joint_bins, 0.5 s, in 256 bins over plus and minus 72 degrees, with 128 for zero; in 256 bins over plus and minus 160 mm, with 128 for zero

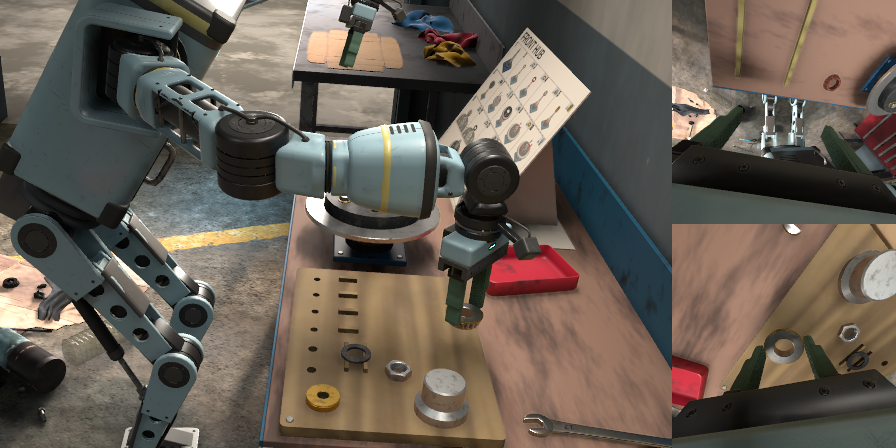R joints 111 57 -78 58 -97 92 -139, 581 -544 71, 0 -1 -100, -65 -76 1, 53. L joints 132 56 -88 110 -57 95 -121, 419 226 210, -24 -27 -93, 5 -96 27, 110. Torso joints 381. Base. Camera 346 -1474 654, 4 89 -45, 100 -1 7

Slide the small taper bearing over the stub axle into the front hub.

130 135 132 173 133 139 167 101 128 128 128 128 128 128 128 255 128 128 128 128
